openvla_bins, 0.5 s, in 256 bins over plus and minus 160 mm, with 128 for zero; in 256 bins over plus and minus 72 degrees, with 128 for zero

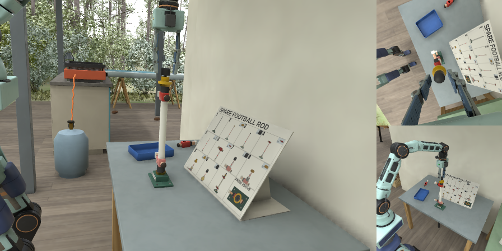R -76 -197 958, -7 97 24, 97 1 25, 50. Base. Camera 453, 7 -97 -23

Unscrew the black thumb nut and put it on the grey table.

128 128 128 121 226 151 93 128 128 128
